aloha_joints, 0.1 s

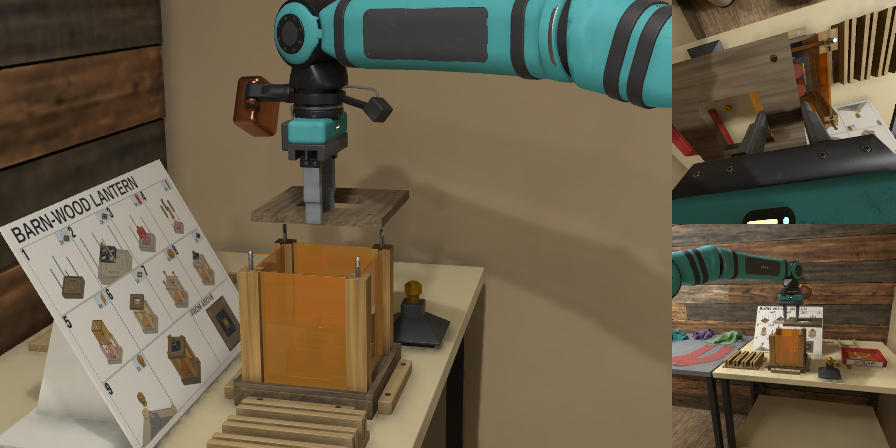R joints 21 6 85 0 89 -30, 676 -233 237, 0 0 -100, -16 99 0, 45. Camera 160 847 518, 40 -88 -24, -91 -41 -2
[0.362, 0.102, 1.485, 0.001, 1.554, -0.520, 0.41]

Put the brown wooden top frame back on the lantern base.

[0.307, 0.068, 1.532, -0.006, 1.536, -0.474, 0.27]
